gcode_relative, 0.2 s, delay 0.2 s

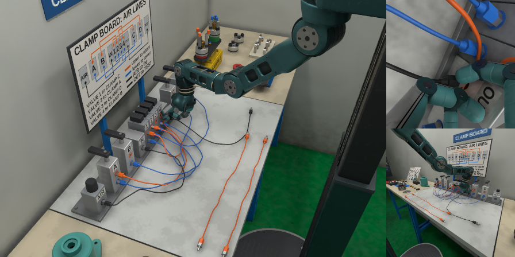R 589 -120 39, 48 20 -85, 88 -7 48, 25, tips 0 29 103, 14 8 134, -15 9 135. Base. Camera 29 923 973, 31 -71 -64, -92 -40 0

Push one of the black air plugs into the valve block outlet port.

G91 G1 X0.0 Y0.0 Z0.0 A0.0 B0.0 C0.0 S9.8
M100 (thumb) 0.0 -0.7 -1.0
